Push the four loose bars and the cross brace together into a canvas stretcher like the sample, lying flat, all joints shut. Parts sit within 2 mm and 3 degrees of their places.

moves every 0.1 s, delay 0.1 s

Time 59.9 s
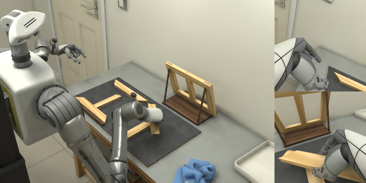C535 R520757567494578562600501508021t514524634i516574635m507548568r489547560e478760457 L418730667578557475469500405032t513482634i516416635m507453580r489457571e293717614

R493497506500481500500t501526493
R493498506500481500500t500526493
R492498507501481501500t500526493
R492498507501482501500t500526493
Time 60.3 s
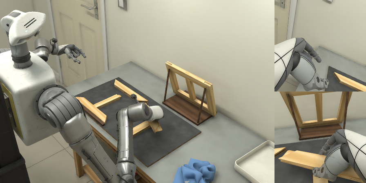C535 R516757570478578558593500536021t514524634i516574635m507548568r489547560e487754452 L418730667578557475469500405032t513482634i516416635m507453580r489457571e293717614

R493498506500481500500t500526492
R493498507500481500500t500526492
R493498507501481501500t500526492
R493498507501481501500t500526493
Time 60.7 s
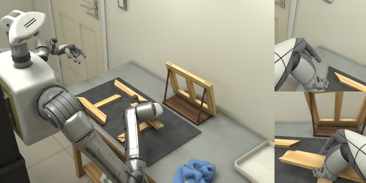C535 R512756573462578549580500561021t514524634i516574635m507548568r489547560e497747449 L418730667578557475469500405032t513482634i516416635m507453580r489457571e293717614

R493498507500481500500t500526493
R493498507500482500500t500526493
R493499508500482500500t500526493
R492499508501481500500t500526493
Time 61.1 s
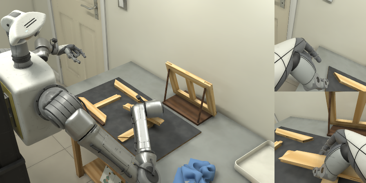C535 R508756576449578537559501580021t514524634i516574635m507548568r489547560e508737450 L418730667578557475469500405032t513482634i516416635m507453580r489457571e293717614

R492499508501481500500t500526493
R492499508500482501500t500526493
R492499508500482501500t500526492
R492499509500481500500t500526492
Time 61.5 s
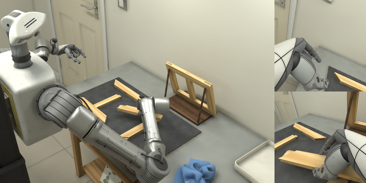C535 R504757579441578522535500594021t514524634i516574635m507548568r489547560e516729457 L418730667578557475469500405032t513482634i516416635m507453580r489457571e293717614

R492500509500481500500t500526492
R491499509500481500500t500526493
R490500508500481500500t499526493
R491500508500482500500t499526493
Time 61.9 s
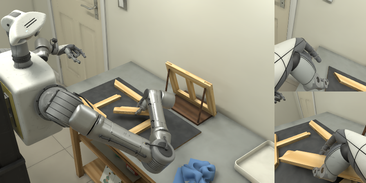C535 R499757583437577504507500600021t514524634i516574635m507548568r489547560e520724468 L418730667578557475469500405032t513482634i516416635m507453580r489457571e293717614

R491500508500482500500t499526493
R490500508500481500500t499526493
R490501508500481499500t499526493
R490501508500482499500t499527492
